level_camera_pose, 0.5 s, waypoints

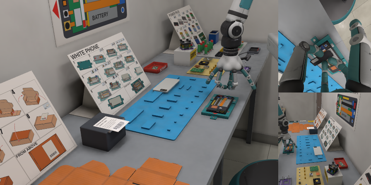R 352 513 1196, 0 100 0, -47 0 -88, 20, tips 0 -18 132, 98 -32 141, 10 14 132, -10 15 132, -98 -32 141. Base. Camera 576, -2 39 92, 100 6 0
R588628549500600500453500412020t500500500i500500500m500500500r500500500l500500500 B500500500

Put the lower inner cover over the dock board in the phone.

R588633549500600500453500412018t500501499m500499499r500499499
